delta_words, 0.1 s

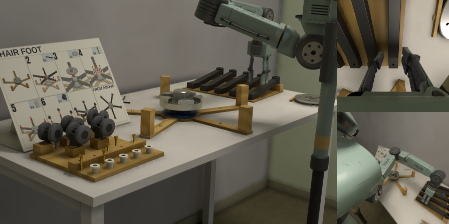R 367 434 2131, 0 100 -1, 80 -1 -60, 46. Base. Camera 513, 1 26 96, 100 -3 0

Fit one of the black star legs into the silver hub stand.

R down 8 tipaway 0
